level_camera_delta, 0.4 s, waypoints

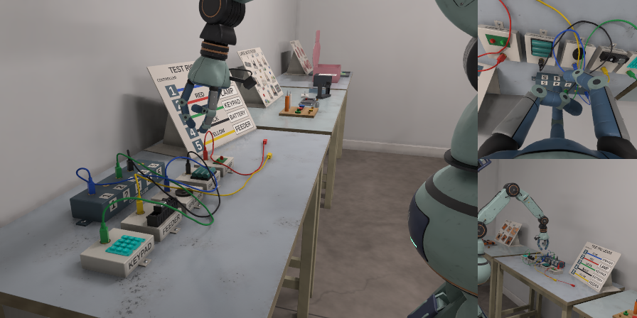R -85 210 841, -20 98 -2, -60 -14 -79, 29, tips 0 28 102, 17 10 147, -17 10 147. Base. Camera 378, 0 33 94, 100 0 0

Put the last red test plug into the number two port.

R578518622531485479501t500500500i500500500m500500500 B500500500
